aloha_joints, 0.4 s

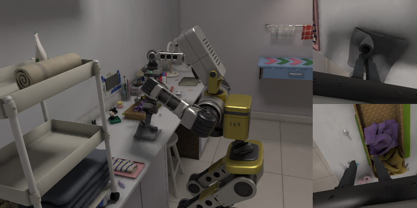R joints 126 49 -118 76 111 -96 -64, 496 -348 933, 0 0 -100, 100 -7 0, 40. L joints 113 -17 -120 69 117 -97 72, 415 -24 816, 2 52 -85, -2 -85 -52, 7. Torso joints 236. Base. Camera -159 1219 1492, 35 -86 -37, -93 -36 -6
[1.980, -0.291, -2.090, 1.198, 2.035, -1.701, 1.249, 0.06, 2.196, 0.862, -2.056, 1.321, 1.945, -1.677, -1.122, 0.36, 0.236, 0.000, 0.000, 0.000]

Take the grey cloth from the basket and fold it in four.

[1.968, -0.309, -2.093, 1.175, 2.030, -1.713, 1.247, 0.04, 2.195, 0.862, -2.056, 1.321, 1.945, -1.677, -1.123, 0.36, 0.236, 0.000, 0.000, 0.000]
